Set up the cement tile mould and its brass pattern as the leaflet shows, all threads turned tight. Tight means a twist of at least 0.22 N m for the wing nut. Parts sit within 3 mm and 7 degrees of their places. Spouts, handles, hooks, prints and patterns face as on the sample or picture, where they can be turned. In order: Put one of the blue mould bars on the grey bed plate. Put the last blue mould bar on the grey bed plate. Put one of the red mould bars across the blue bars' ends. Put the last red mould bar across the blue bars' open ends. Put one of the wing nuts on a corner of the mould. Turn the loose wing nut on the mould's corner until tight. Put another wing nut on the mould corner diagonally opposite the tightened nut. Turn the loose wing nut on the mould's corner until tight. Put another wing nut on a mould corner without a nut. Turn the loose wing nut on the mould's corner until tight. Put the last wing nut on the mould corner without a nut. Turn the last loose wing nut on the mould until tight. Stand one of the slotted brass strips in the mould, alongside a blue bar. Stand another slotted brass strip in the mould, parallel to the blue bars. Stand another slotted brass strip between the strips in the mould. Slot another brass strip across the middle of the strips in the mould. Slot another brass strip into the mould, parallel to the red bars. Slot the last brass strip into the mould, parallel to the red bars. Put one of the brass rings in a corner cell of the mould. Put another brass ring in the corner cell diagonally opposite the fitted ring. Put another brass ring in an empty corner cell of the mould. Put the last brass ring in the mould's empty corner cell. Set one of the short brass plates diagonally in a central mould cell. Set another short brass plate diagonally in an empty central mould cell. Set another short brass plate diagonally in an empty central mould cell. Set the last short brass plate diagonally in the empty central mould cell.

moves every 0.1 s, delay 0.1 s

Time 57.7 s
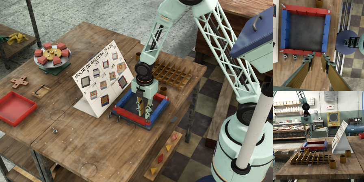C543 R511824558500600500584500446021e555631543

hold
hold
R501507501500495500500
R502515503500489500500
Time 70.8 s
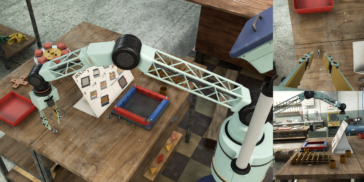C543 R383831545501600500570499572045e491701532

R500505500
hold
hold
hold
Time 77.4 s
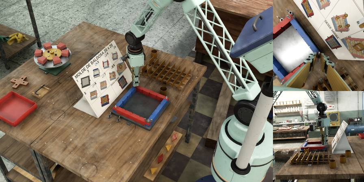C543 R498830631500600500475500597020e551650587

R499502500500520500500
R499502500500531500500
R499502500500538500500
R499502500500541500500
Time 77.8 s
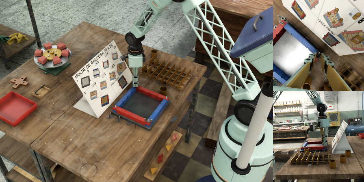C543 R498830631500600500507500600020e551650587

R499502500500542500500
R499502500500542500500
R499502500500542500500
R500502500500542500500
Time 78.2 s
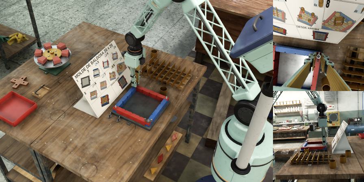C543 R498830631500600500562500578020e551650587

R500502500500542500500
R500502500500542500500
R499502500500542500500
R499502500500542500500
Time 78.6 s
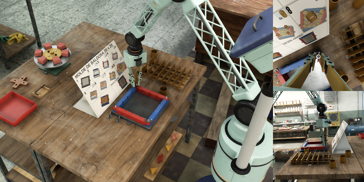C543 R498830631500600500593500537020e551650587

R500502500500542500500
R500502500500542500500
R500502500500541500500
R500501500500536500500
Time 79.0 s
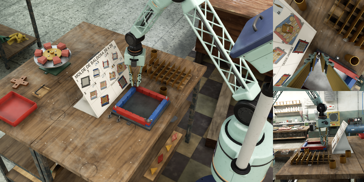C543 R498830631500600500596500472020e551650587

R500501500500528500500
R500501500500516500500
hold
hold
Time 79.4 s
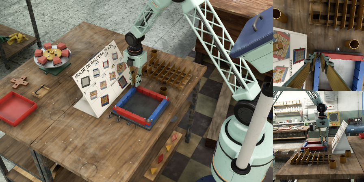C543 R498831631500600500582500442020e551650587

R500501500500500500514
hold
hold
R500501500
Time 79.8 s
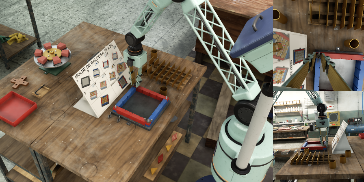C543 R498831631500600500581500442034e551651587

R500498500
R498490501
R495480503
R488480509500497500500
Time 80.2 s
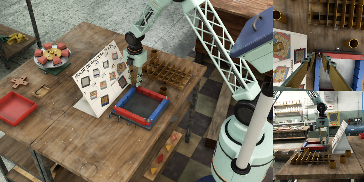C543 R497827632500600500581500442034e553649586

R482487514500494500500
R485497511
hold
hold
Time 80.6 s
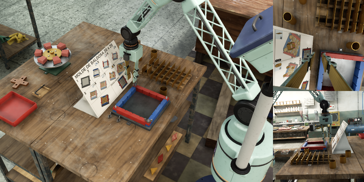C543 R492824636500600500584499446034e551650587

R500500500500500500466
R500500500
hold
hold
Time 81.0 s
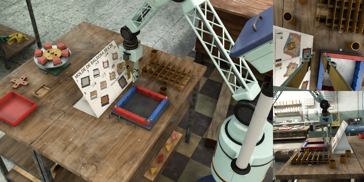C543 R492824636500600500584499446024e551650587

hold
hold
R501501500500499500500
R502509501500494500500
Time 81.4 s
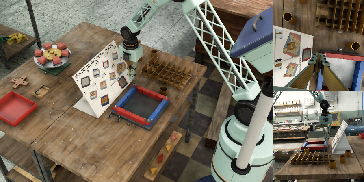C543 R492824636500600500585500447000e551650587

R504516503500488500500
R513515508500485500500
R524507509500484501500
R530500500500484501500
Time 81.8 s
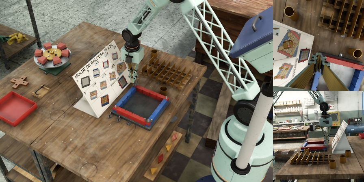C543 R497829638500600500593500464000e552652590

R527500487500484500500
R518501475501485499500
R506499470501485499500
R491499470500484499500
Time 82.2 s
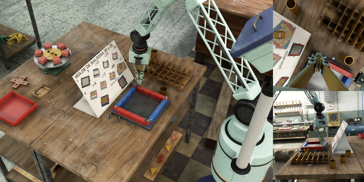C543 R505829630499600501599501485000e556647586

R479500477499484499500
R471501490499484499500
R468501502499485499500
R473500516499485500500
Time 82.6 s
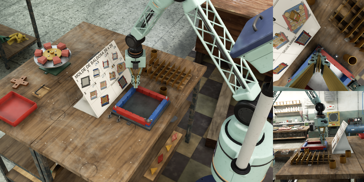C543 R495829625501600501600499508000e550649582

R483501527499484501500
R498500532500484501500
R511500530500485501500
R523500520500485501500
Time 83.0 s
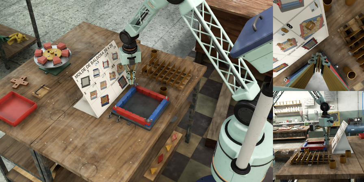C543 R492828636501600499595499530000e549653589

R531501508501484502500
R531500493501484501500
R526499481501485500500
R513500472500485499500
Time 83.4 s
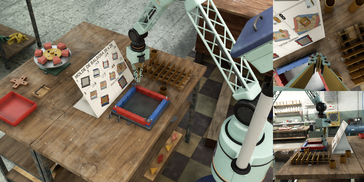C543 R504829635499600500586501551000e556648589

R500500468500484499500
R485500473500484498500
R474501482500485498500
R469500496499485499500
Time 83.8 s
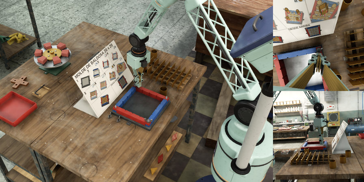C543 R500829625500600501573499568000e552647582

R470500510499484500500
R478500523499484501500
R489500530499484501500
R506500530500485501500
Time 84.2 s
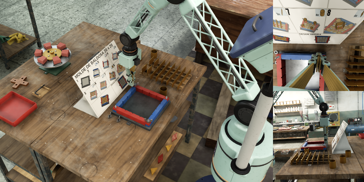C543 R491829631501600500555500583000e548652586

R518501526500485501500
R527500514501485502500
R532500502501485501500
R528499486501485500500
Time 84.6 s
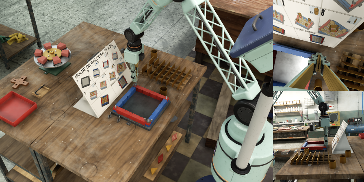C543 R498829638500600499539501592000e552652590

R520500476501484499500
R506500470501484499500
R493500469500484499500
R480500476499485498500
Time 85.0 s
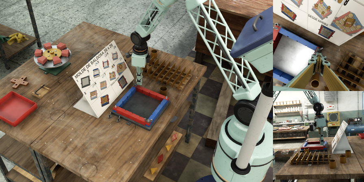C543 R504829628499600501514499599000e555646584

R471500488499485499500
R468500503499485499500
R473500516499484500500
R484500526499484501500
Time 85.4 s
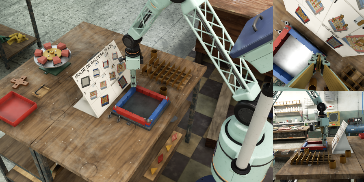C543 R494829626501600501495499600000e550649582

R497500531499485501500
R510500530500485502500
R523501522500484501500
R531500507501484501500
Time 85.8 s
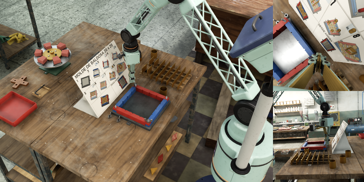C543 R495829638501600499470501595000e551653590

R531500494501485501500
R524499480501485500500
R514499472501485499500
R499500469500484498500
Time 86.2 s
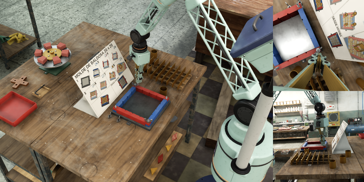C543 R504829634499600500452499588000e556648589

R487500474499484498500
R487495485499484498500
R493489495499485499540
R496487505499485500540
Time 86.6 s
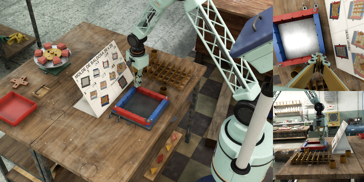C543 R501827625500600501431500573000e554646582

R494491512499485501540
R493497514499488500540
R493500513500491500531
R495506509
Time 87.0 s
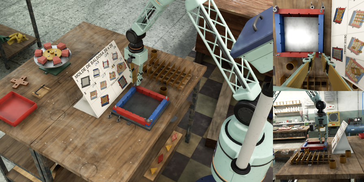C543 R498824630500600500419500559042e554647584

R498511505
R500516502
R500517500
R500512500
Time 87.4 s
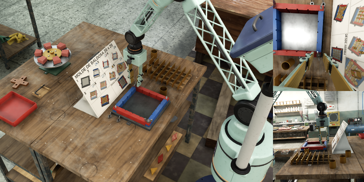C543 R498830631500600500419500558044e551650587

R499506500
R500502500
hold
hold
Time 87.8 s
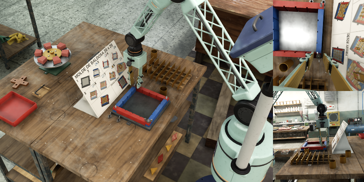C543 R498832631500600500419500558044e551651587

R500500500500499500465
hold
R500500500500500500500
hold
hold
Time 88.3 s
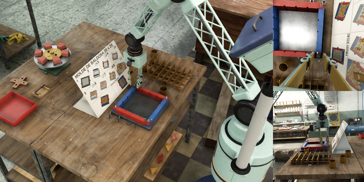C543 R498832631500600500419500558026e551651587

hold
hold
hold
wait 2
R500500500500510500500
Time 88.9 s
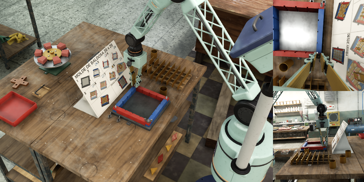C543 R498832631500600500419500558018e551651587

R500500500500520500500
R500500500500531500500
R500500500500537500500
R500500500500541500500
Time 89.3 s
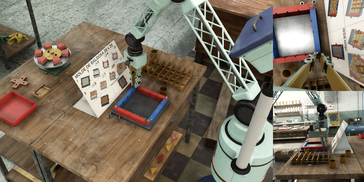C543 R498832631500600500436500577018e551651587

R500500500500540500500
R500500500500536500500
R500500500500532500500
R500500500500530500500
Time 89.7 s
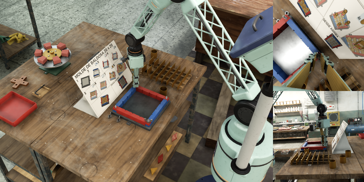C543 R498832631500600500492500600018e551651587

R500500500500529500500
R500500500500529500500
R500500500500529500500
R500500500500529500500
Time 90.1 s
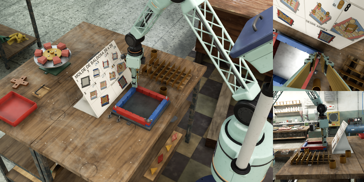C543 R498832631500600500533500594019e551651587

R500500500500528500500
R500500500500500500500
hold
hold
